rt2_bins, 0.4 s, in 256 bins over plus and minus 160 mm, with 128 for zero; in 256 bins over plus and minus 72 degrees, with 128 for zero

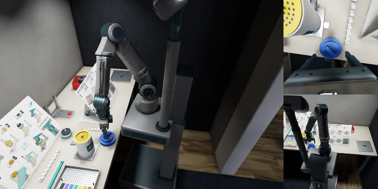R 250 247 90, 1 0 -100, 39 -92 0, 96. Base. Camera -132 837 879, 21 -77 -61, -96 -28 1

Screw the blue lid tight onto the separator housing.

0 129 128 109 128 128 128 45 128 128 128
